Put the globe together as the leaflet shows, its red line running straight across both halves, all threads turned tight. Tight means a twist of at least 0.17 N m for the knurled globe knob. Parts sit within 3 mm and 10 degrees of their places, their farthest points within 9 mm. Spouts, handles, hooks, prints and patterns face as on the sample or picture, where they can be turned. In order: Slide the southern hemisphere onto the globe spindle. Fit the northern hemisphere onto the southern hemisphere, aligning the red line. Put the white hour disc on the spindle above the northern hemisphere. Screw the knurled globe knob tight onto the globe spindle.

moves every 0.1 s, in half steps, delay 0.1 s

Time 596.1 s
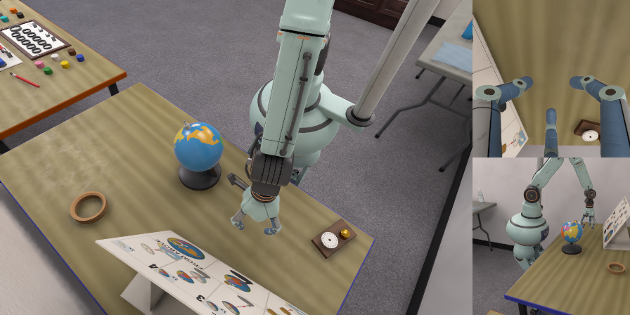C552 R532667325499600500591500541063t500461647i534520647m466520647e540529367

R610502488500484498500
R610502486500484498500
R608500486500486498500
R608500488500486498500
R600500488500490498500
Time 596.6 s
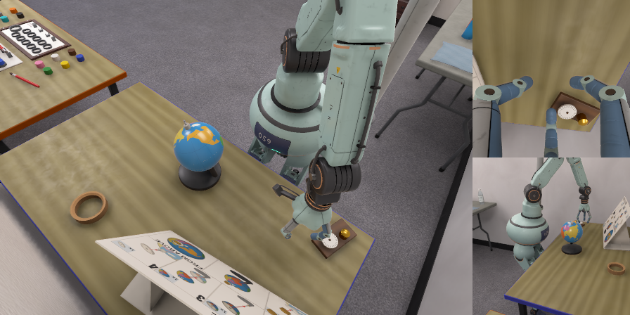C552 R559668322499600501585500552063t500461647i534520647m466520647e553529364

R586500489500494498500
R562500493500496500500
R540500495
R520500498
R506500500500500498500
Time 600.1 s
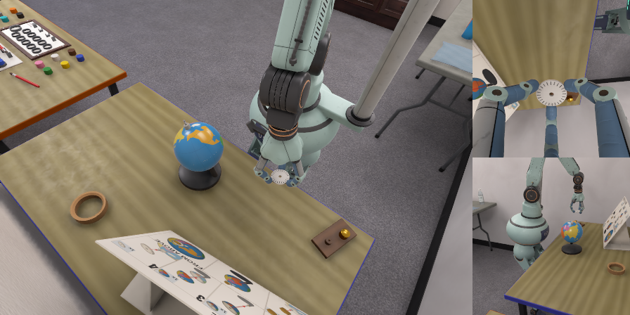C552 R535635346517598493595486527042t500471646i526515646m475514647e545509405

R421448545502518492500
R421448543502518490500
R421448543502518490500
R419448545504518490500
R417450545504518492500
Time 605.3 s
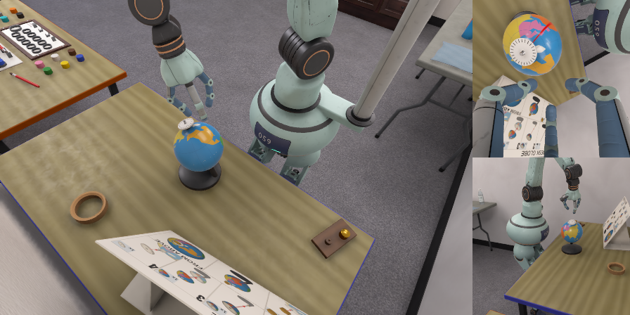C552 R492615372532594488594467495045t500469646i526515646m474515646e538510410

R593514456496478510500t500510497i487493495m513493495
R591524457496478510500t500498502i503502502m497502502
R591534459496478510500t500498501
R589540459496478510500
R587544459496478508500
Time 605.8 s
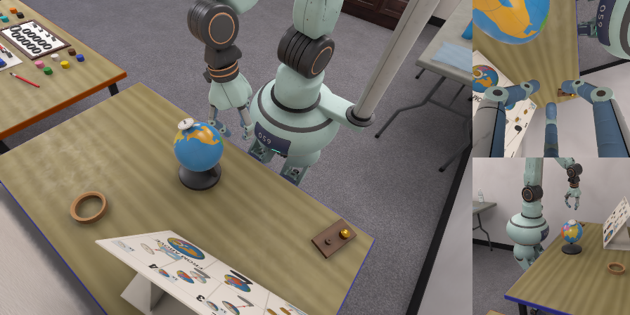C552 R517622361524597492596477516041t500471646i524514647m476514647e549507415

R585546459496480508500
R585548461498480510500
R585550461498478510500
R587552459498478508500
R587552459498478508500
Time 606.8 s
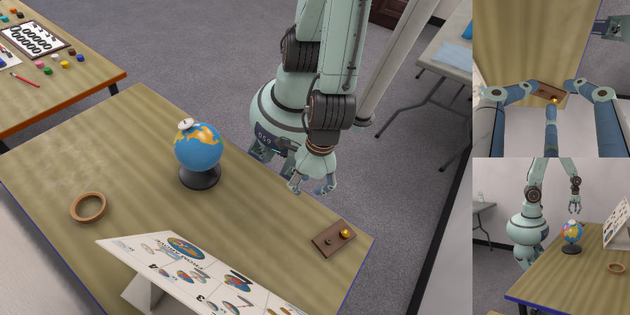C552 R563649340508600498584494554042t500471646i525514647m475514647e551514389

R587552459500478508500
R585552459500478508500
R583550461502478508500
R575544465502484506500
R566540471500490502500
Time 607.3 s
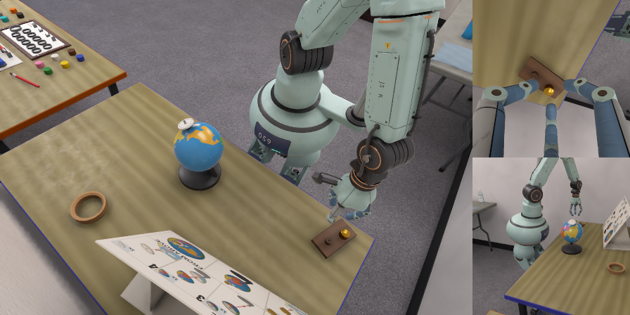C552 R585662330500600501572499569042t500470646i525514647m475514647e565525370

R550530477500494500500
R532518485
R514508492
R504502498
R500500500
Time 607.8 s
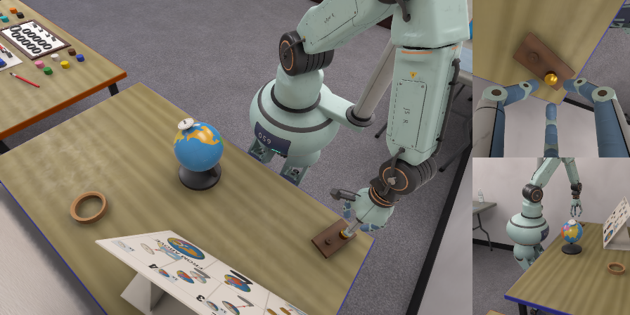C552 R593666326500600501570500571042t500470646i525514647m475514647e570530365

hold
R500504500t500504500i497498500m502499500
R500524500t500504499i494496498m506496498
R500544500t500503501i498499500m502499500
R500550498t500505498i493496497m508496497
R500546498t500503501i497499501m503498501
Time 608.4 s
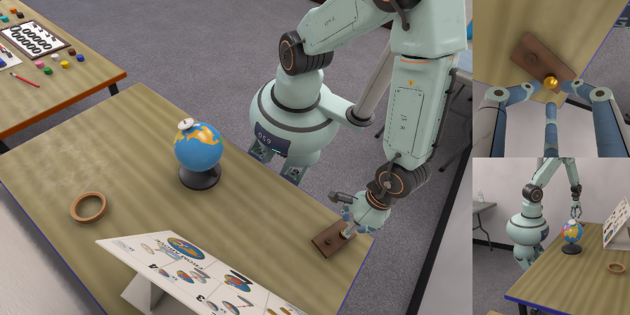C552 R593673326500600501570499571034t500474646i521512646m479512646e572534360

R500536500t500504500i497498500m503498500
R500526502i498499501m502499501
R500514502t500505500i497498500m504498500
Ri497498500
Rt500502499i498499499m503498499
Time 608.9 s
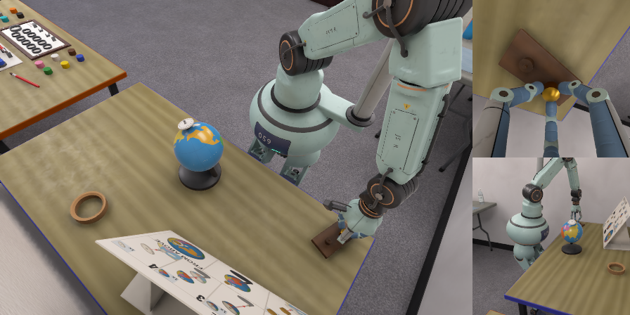C552 R593680326500600501570499571025t500479646i517510646m483510646e573538357

Rt500507496i490494494m510494494
Rt500513493i482490490m517490489
Rt500515493i481489489m519489489
R500496500
R500478500
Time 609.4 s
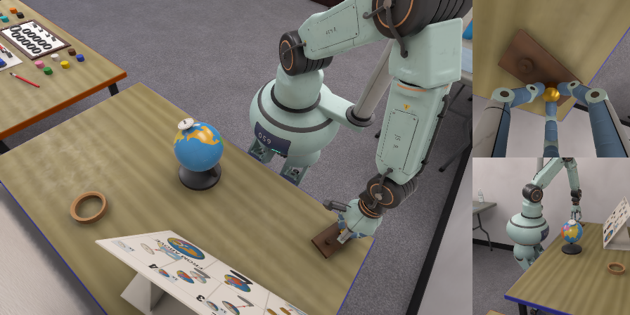C552 R593680326500600501570500571021t500481646i516509645m485509645e573538357

R496458502
R476440510498502500500
R452430521498506498500
R432434531500512494500
R421442535500516492500
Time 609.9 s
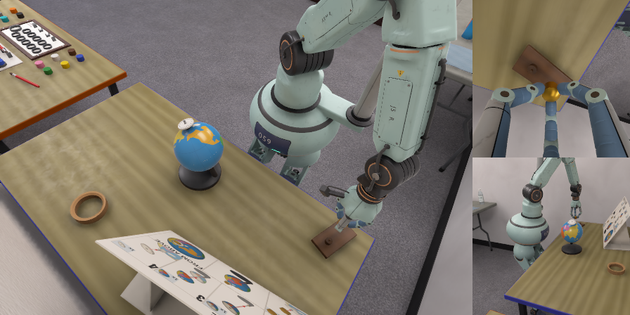C552 R584664330502600500574499568021t500481646i516509645m485509646e564526369

R415448537498520492500
R413450539498522492500
R413452539500522492500
R413456539500522492500
R411456541500522492500
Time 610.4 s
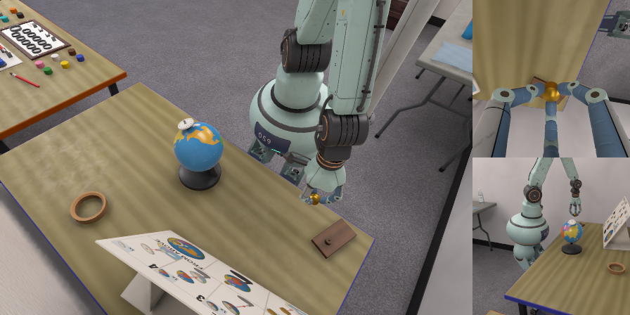C552 R561651341510599496585493552021t500481646i516509645m485508646e549515388

R411456541500522492500
R413456539502522492500
R411456539502522492500
R411456539502522492500
R411458539502522492500
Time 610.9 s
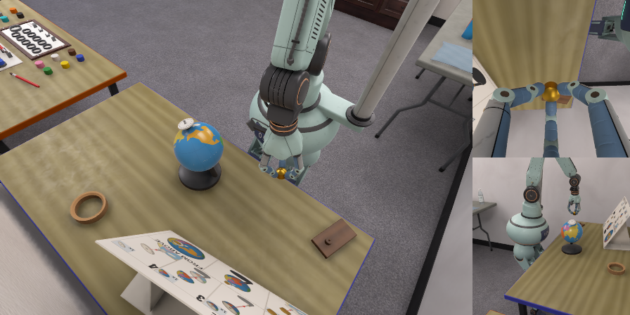C552 R537639352519598493593485533021t500481646i516509645m485508646e545509406

R411458539502520490500
R411456541504520490500
R411458541504522490500
R409458539504522490500
R407460540506520490500m518491489
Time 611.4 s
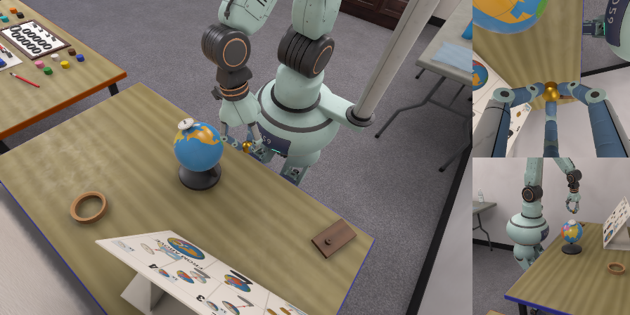C552 R513627362527596489596475514021t500481646i516509645m485508646e544508411

R407464542506520490500
R405468544506522490500
R405470544506522490500
R403478544506520490500
R405486544506518490500
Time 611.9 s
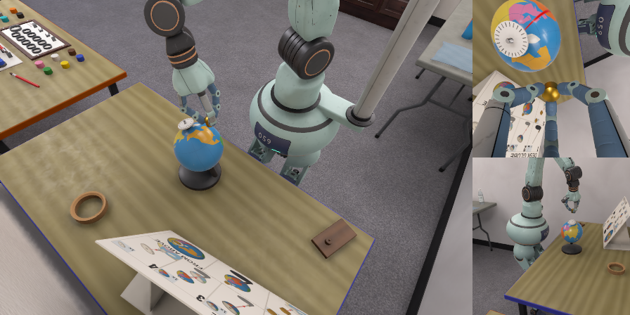C552 R488618374534593487593465494021t500481646i516509645m485509645e533511409

R415494539506514492500
R425498533504510494500
R444502525
R464502517502502500500
R484500508
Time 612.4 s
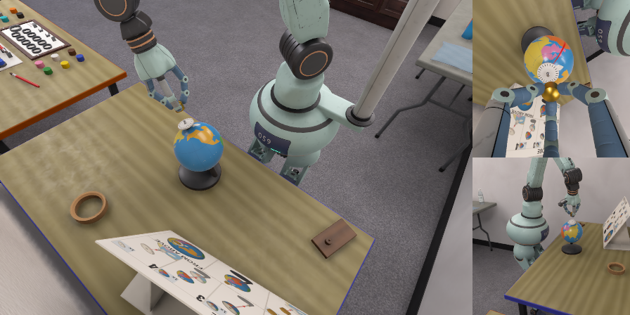C552 R471617381538591486591460486021t500481646i516509645m485509645e520516408

hold
hold
hold
hold
R506518496
R514534494
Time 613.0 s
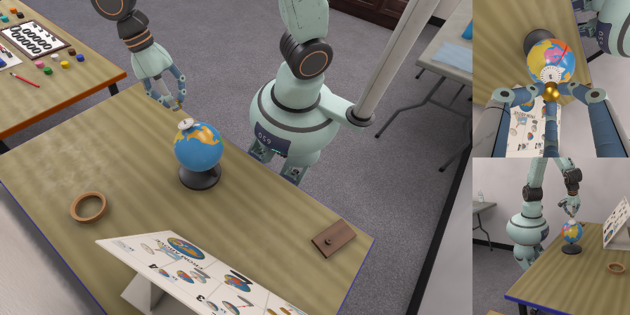C552 R470618382537592486591461485021t500481646i516509645m485509645e519516408

R514536494
R512528496502500500500
R508520498
R506516500
R504514500
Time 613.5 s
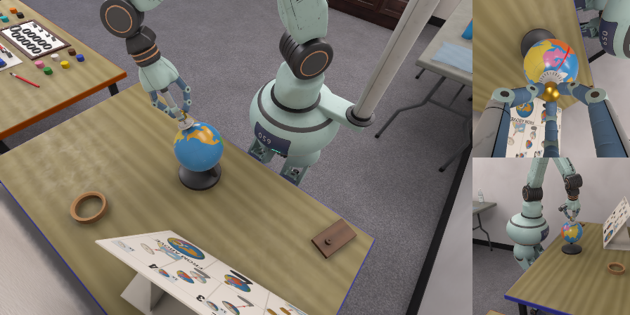C552 R473626381538592487591461485021t500481646i516509645m485509645e517517406

R504512498498500500500
R504510498
R504508500502508500500m518491490
R502506500516542494500
R500504500532578487500
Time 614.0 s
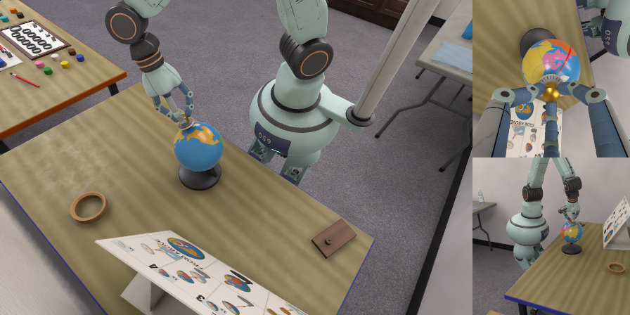C552 R474628380537592486589460479021t500481646i516509645m485509645e517518406

R500504500540596485500
R500502500542602485500
R502502500540602485500
R502504500540600485500
R500502500542602483500
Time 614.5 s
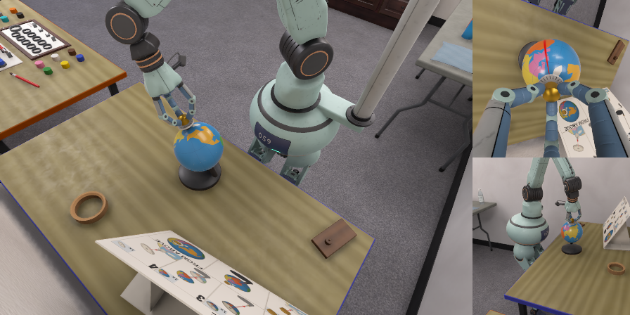C552 R474629380537592486529474408021t500481646i516509645m485510645e517518406

R502502500542600483500
R502502500542602485500
R502502500540602485500i480490489
R502502500540602485500
R502502500542602483500
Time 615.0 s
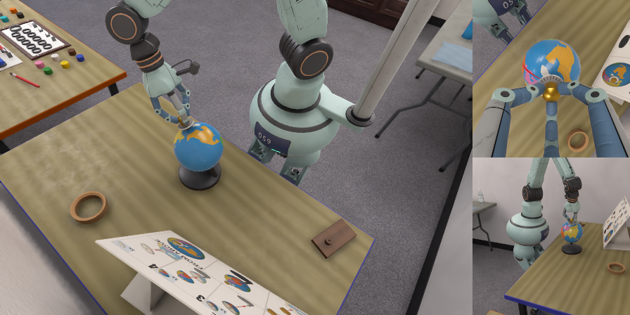C552 R474629381537592486440512421021t500481646i516509645m485510645e517518406

R502502498542600483500
R500502498540600485500
R500502498540602485500
R502502498542602485500
R500502498542600485500
